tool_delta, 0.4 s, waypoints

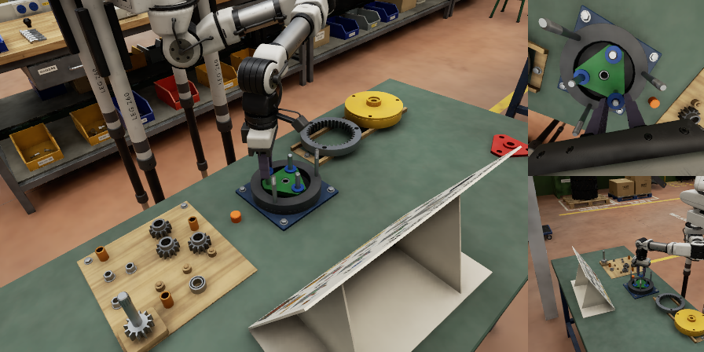R -34 508 654, 0 100 0, -17 0 -99, 29. Base. Camera 591, -5 63 78, 100 8 0

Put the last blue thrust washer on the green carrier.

R500500534500500500488 B500500500
